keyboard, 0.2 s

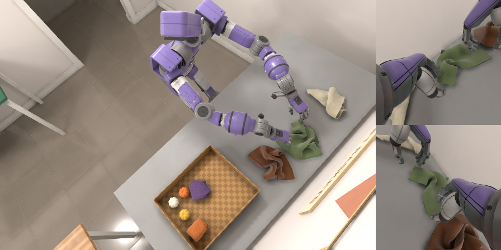R 269 1261 462, 7 100 -1, 99 -7 -14, 39, tips 15 20 125, 21 74 125, 4 74 126, -12 75 122. L 374 1246 592, 9 99 -11, -62 14 77, 40, tips 15 -19 124, 21 -74 125, 4 -74 125, -12 -75 122. Base. Camera 1311, -17 89 42, 98 19 0

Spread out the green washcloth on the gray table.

R> d3 f6 q1 x1 L> a5 f9 s21
